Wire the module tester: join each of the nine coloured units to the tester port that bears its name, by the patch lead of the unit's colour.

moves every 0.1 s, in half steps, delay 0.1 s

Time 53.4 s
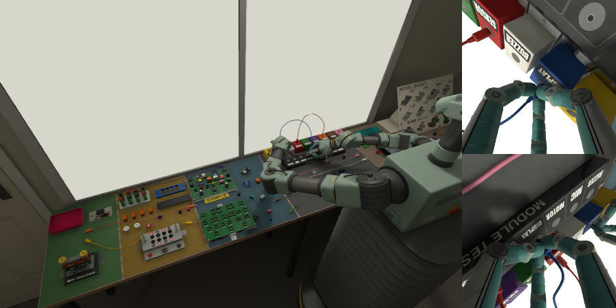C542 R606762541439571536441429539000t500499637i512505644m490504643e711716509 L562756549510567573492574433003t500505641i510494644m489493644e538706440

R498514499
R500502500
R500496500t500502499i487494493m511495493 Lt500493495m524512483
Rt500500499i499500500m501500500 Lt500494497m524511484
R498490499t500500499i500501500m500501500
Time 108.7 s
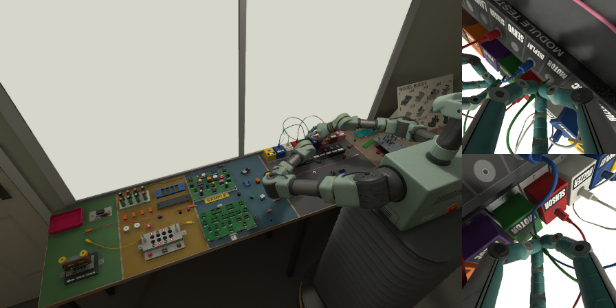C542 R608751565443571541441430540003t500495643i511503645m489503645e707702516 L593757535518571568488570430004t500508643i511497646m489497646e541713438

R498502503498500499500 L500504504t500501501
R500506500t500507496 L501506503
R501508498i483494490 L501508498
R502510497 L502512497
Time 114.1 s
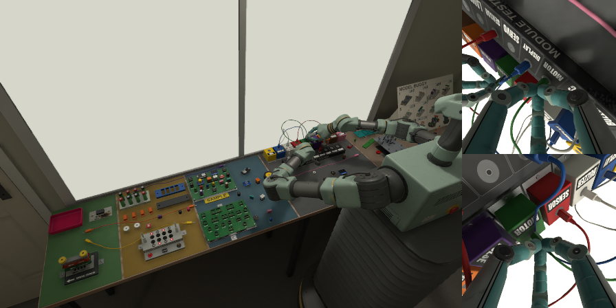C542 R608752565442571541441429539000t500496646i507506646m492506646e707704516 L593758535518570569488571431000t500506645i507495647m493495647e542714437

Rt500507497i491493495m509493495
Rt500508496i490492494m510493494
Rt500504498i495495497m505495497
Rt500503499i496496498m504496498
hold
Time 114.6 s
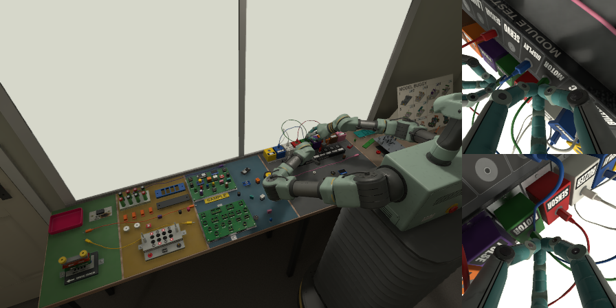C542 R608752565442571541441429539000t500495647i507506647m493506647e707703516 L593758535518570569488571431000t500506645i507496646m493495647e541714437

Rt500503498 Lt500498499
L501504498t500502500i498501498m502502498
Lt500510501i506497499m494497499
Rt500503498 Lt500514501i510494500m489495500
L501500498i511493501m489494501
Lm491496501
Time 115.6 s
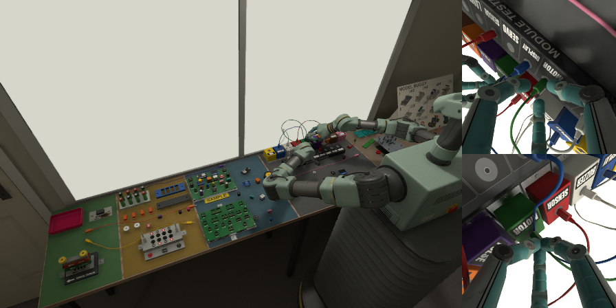C542 R608752566442571541441429539000t500495646i507506647m493506647e707703516 L593758535518570569488571431026t500521646i518489646m482489646e541714437

Ri496497498 L493456465
L492448463
L492444463
L494450468
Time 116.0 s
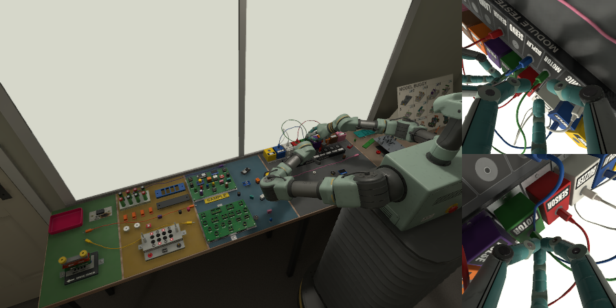C542 R608752566442571541441429539000t500495646i507506646m493506647e707703516 L591752530518570569488571431026t500521646i518490646m482489646e538711434

L495462474
L498476485
hold
hold
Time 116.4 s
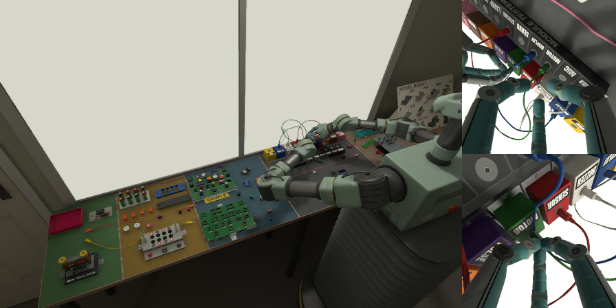C542 R608752566442571541441429539000t500495646i507506647m493506647e707703516 L590746526518570569488571431026t500521646i518490646m482489646e534708432

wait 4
L501500498
hold
hold
hold
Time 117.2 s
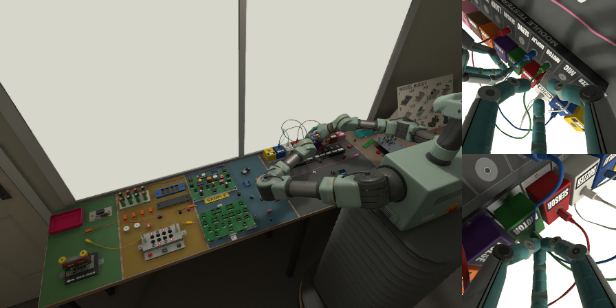C542 R608752566442571541441429539000t500495646i507506647m493506647e707703516 L590746526518570569488571431026t500521646i518490646m482489646e534708432

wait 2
Rt500502499i497497498
Rt500498499i500499499m501498498
Rt500491500i506503500m495501499
Rt500486500i510505500m491504500
Ri510505501m491504501
Rm491504501
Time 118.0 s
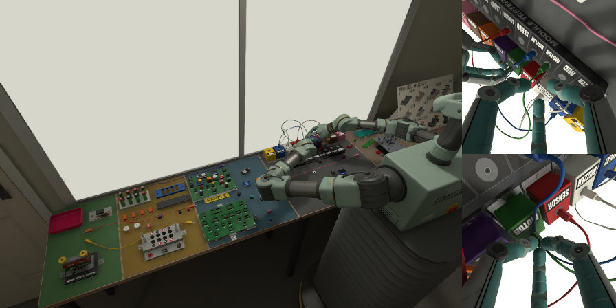C542 R608752566442571541441430539009t500487646i511508646m490506645e707704516 L590746526518570569488571431026t500521646i518490646m482489646e534708432

R502496497m496502500
Ri501500500m499500500
Rt500501500i500499500
R500502500498500499500
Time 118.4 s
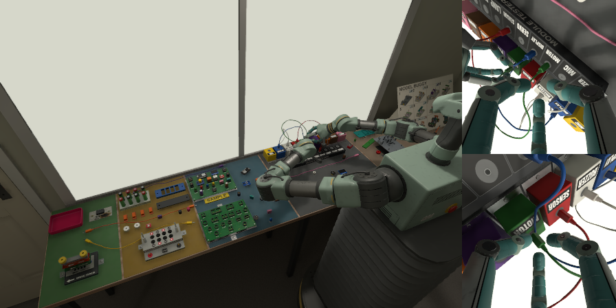C542 R608752565443571541441430539024t500480646i517511647m483510646e707704516 L590746526518570569488571431026t500521646i518490646m482489646e534708432

R497510501497500498500i499499500
R493516503495500497500
R493518503495500497500
R496512500
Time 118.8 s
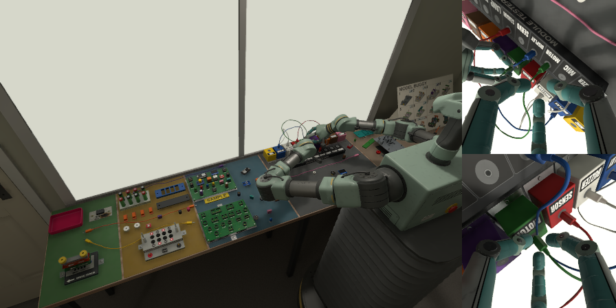C542 R607755566443573539440431541022t500482646i516510647m483509646e706704516 L590746526518570569488571431026t500521646i518490646m482489646e534708432

R498508499t500498501
Rt500496502
Rt500495503
Rt500493503
Rt500499503i496498500m504498500
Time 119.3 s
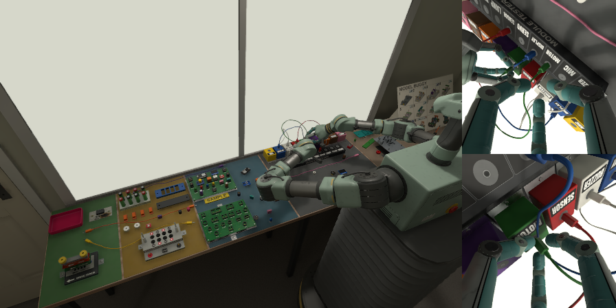C542 R607755566444573538440432542019t500485645i516510647m483509646e704704516 L590746525518570569488571431026t500521646i518490646m482489646e534708432

Rt500501502i495497500
Rt500502502m504498500
Rt500502501i495497500m505498500
Rt500499500i498499499m502499499
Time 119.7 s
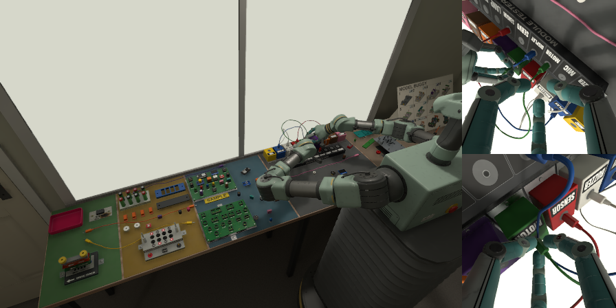C542 R607756566444573538439432542012t500489646i513507647m486508647e704704516 L590746526518570569488571431026t500521646i518490646m482489646e534708432

Rt500507496i487493493m513493493
Rt500515492i478487485m522487486
Rt500517491i476486483m524486484
hold
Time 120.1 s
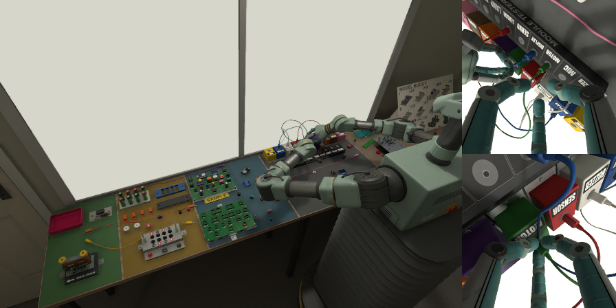C542 R607756566444573538440432542007t500491645i510505646m488506646e704704516 L590746526518570569488571431026t500521646i518490646m482489646e534708432

Rt500514492i478488485m522488486
Rt500513493i480489487m521489487
Rt500512493i481490487m520490487
Rt500511494i481491488m519490488
R502492497i482492489m518491489
R502484497t500510495i483492490m517491490
R502474497
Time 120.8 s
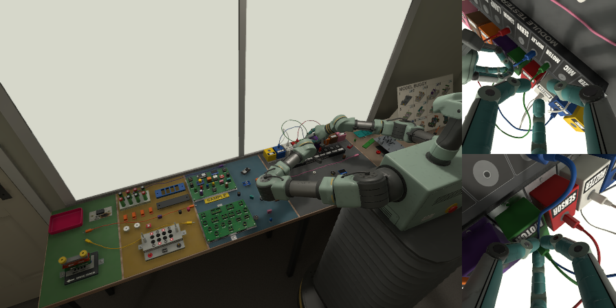C542 R607756566444573538439432542006t500492645i510504646m488506646e704704516 L590746526518570569488571431026t500521646i518490646m482489646e534708432

R501468498t500509495
R501466498i484493491m516493491
Rt500507496i485496492m515495492
R502482497t500506497i487497493m514496493
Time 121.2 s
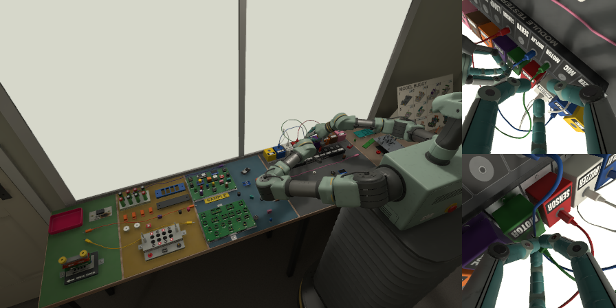C542 R607752566444573538440432542003t500494644i510502646m488503646e705702516 L590746526518570569488571431026t500521646i518490646m482489646e534708432

Rt500504498m513496493
Ri488497493
Ri488497494m512497494
Rt500503498i489497494m511497494
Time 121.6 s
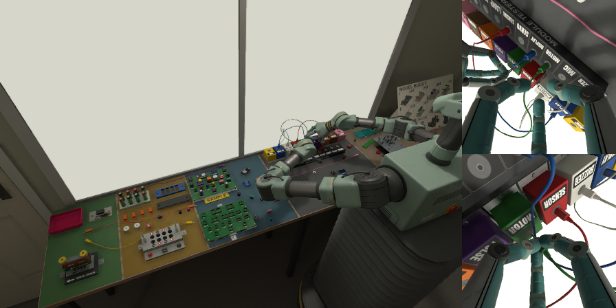C542 R607751566444573538440432542004t500494644i511502646m488503646e705701517 L590746526518570569488571431026t500521646i518490646m482489646e534708432

R508498498
R513496501498500499500
R519496504i487497494m513496494
R520496505496500500500t500505498i486496493m514495493
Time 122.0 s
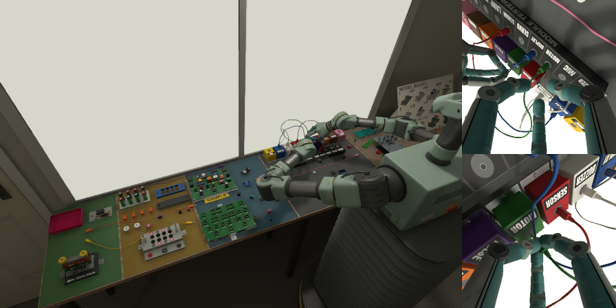C542 R608751567444574538439432542004t500494644i511502646m488504646e705702517 L590746526518570569488571431026t500521646i518490646m482489646e534708432

R517500506t500506497i485496492m515495492
R514504504
R509504501t500505498i486496493m514495493
Rt500504498i487496493m513495493
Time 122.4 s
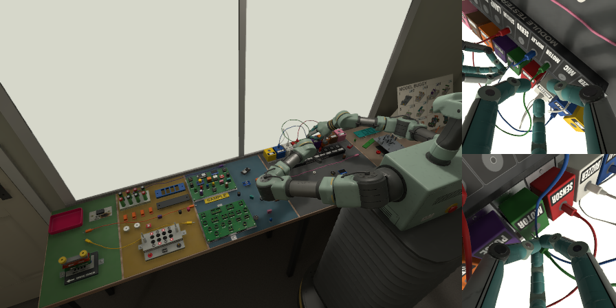C542 R610752568444574537439433543003t500495644i510502646m488504646e707701517 L590746526518570569488571431026t500521646i518490646m482489646e534708432

R502500497m513496493
Rt500503498i488497494m512496494
Rt500503499
Rt500502499i489497495m511497495
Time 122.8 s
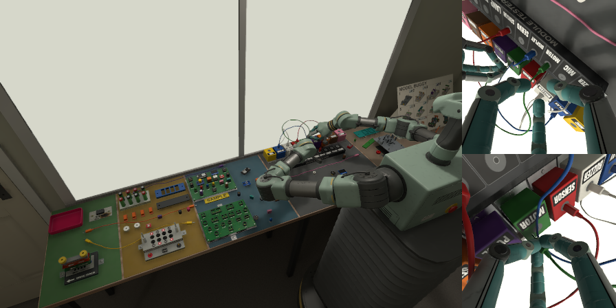C542 R610752568444574537439433543003t500495644i511502646m488504646e707701517 L590746526518570569488571431026t500521646i518490646m482489646e534708432

hold
R502496497i490498495m510497495
R503488495
R505478491t500501500i490498496m509497496
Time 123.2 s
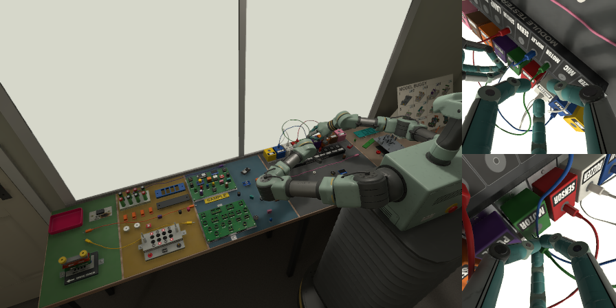C542 R610752568444574537439433543004t500495644i511503646m488504646e707701517 L590746526518570569488571431026t500521646i518490646m482489646e534708432

R503470488i491498496
R496470484
R483478482m509498496
R474490484t500500499i492499497m508498497
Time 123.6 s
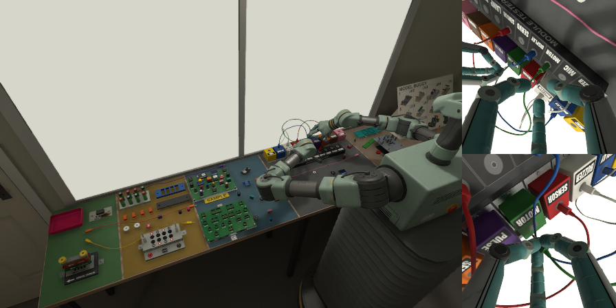C542 R610749566444574537439433543004t500494645i511503647m488504646e709700517 L590746526518570569488571431026t500521646i518490646m482489646e534708432

R473504491t500499500i493499497m507499497
R480512498i493500497
R492512502t500501500i492499497
Rt500502500i491498496m509498496
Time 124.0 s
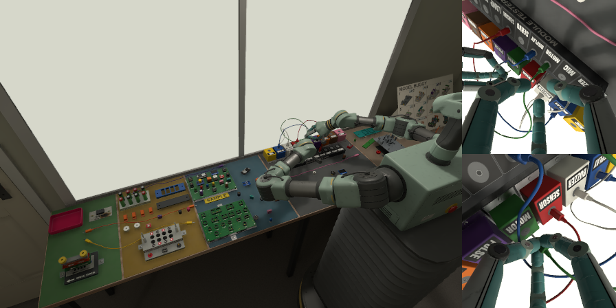C542 R606749565444574537439433543005t500493644i511503647m488504647e705700517 L590746526518570569488571431026t500521646i518490646m482489646e534708432

Rt500502499i490498495
Ri491498496
Rt500501500m508498497
Ri492499497
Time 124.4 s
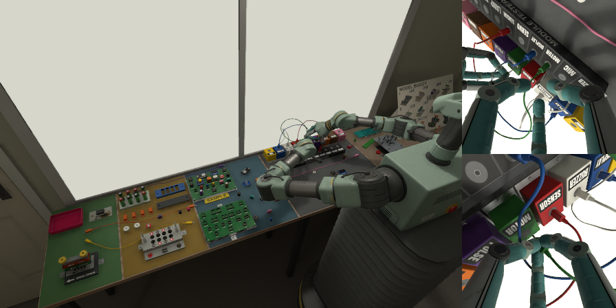C542 R606750565444574537439433543004t500494644i511503647m488504647e704701517 L590746526518570569488571431026t500521646i518490646m482489646e534708432

hold
Rt500499500i493499497m507499497
R507496500499500502500i494500498m506499498
R513496501497500501500t500499501m505500498
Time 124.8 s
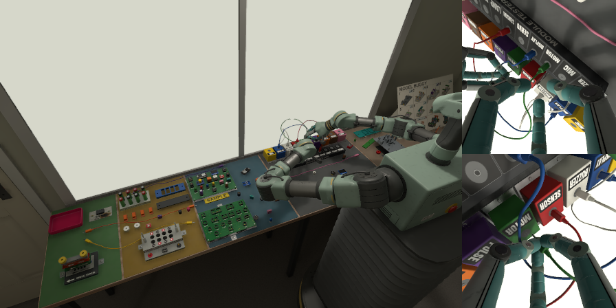C542 R606750565444574537439433543005t500494645i511503647m488505647e704701517 L590746526518570569488571431026t500521646i518490646m482489646e534708432

Rt500499501i495500498
hold
Ri495500498m504500498
R504498498t500499501m504500499
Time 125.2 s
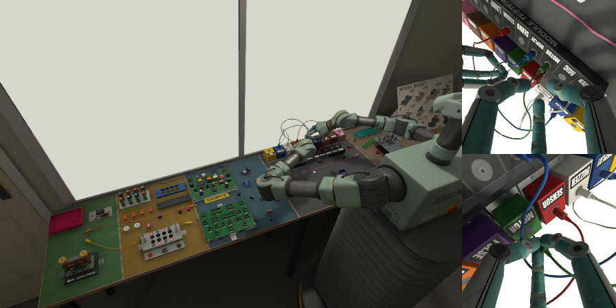C542 R607750566444575536439434544006t500493646i511503647m488505647e705700517 L590746526518570569488571431026t500521646i518490646m482489646e534708432

Ri496501499
Rm504500499
hold
hold
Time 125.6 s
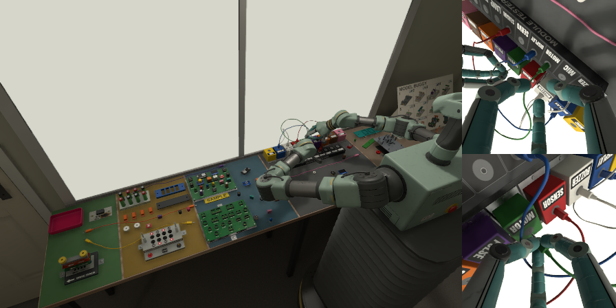C542 R607750566444575536439434544007t500492646i511504647m487506647e706700517 L590746526518570569488571431026t500521646i518490646m482489646e534708432

R503500495501500503500
R504502493502500504500
R505506491504500505500
R505506491504500505500
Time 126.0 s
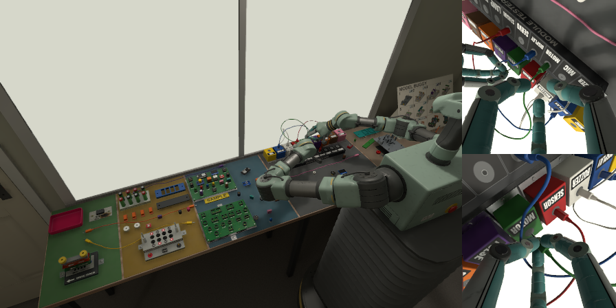C542 R608751565443574536440433544007t500492646i511504647m487506647e706701517 L590746526518570569488571431026t500521646i518490646m482489646e534708432

R503506495
R502504501
R500502504
R498502503
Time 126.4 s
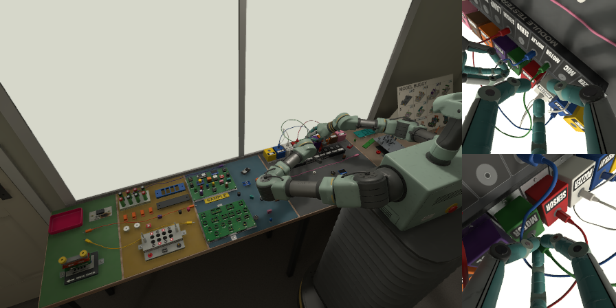C542 R608752565442572537441431543007t500492646i511504647m487506647e707703516 L590746526518570569488571431026t500521646i518490646m482489646e534708432

R499504502
R500508500
R503510499
R502510497
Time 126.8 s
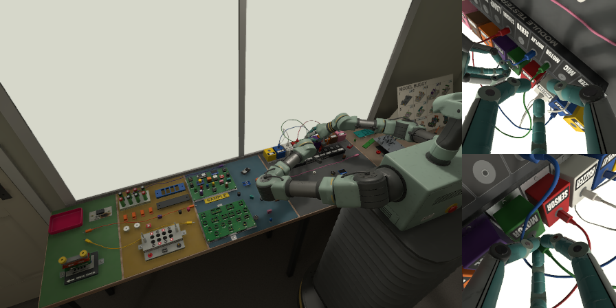C542 R607753566442572537441431543007t500492646i511504647m487506647e706703516 L590746526518570569488571431026t500521646i518490646m482489646e534708432

R502508497
hold
hold
hold
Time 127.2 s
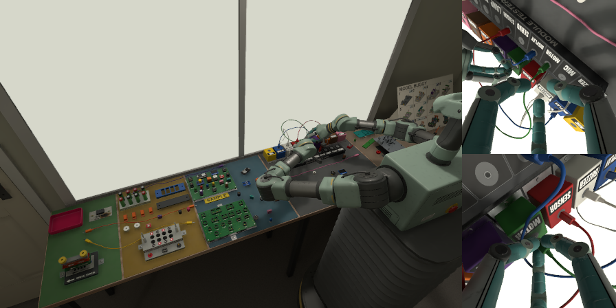C542 R607754566442572537442431543007t500492646i511505647m487506648e706704516 L590746526518570569488571431026t500521646i518490646m482489646e534708432

hold
R502506497
R502512497
R502516497
hold
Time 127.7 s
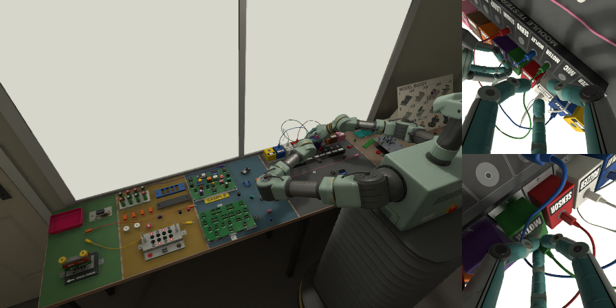C542 R607755566442572537442431543007t500492646i511505647m487506648e706705515 L590746526518570569488571431026t500521646i518490646m482489646e534708432

R501500498
R501494498t500499500
R501492498t500497500i498500499m502500499
Rt500493500i502502499m499501499
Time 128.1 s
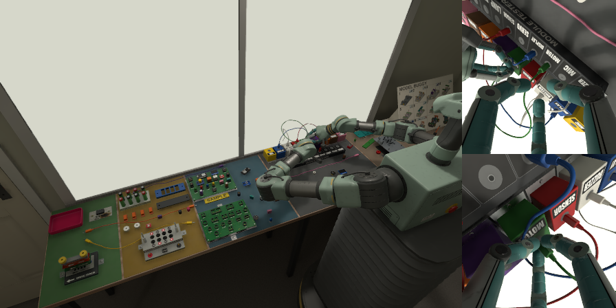C542 R607756566442572537441431542007t500492646i511505647m487506648e706705515 L590746526518570569488571431026t500521646i518490646m482489646e534708432

Rt500491500i504504499m497503499
Rt500491501i504504499
Rt500491502
Rt500492502
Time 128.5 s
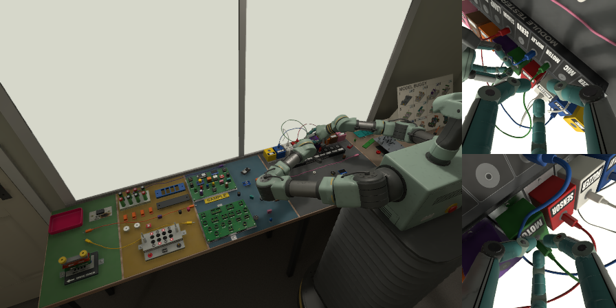C542 R607755566442572537441431543015t500487645i514508646m485508647e706705515 L590746526518570569488571431026t500521646i518490646m482489646e534708432

Rt500492502
R504498498
R501484498t500492502
R500470500t500492503
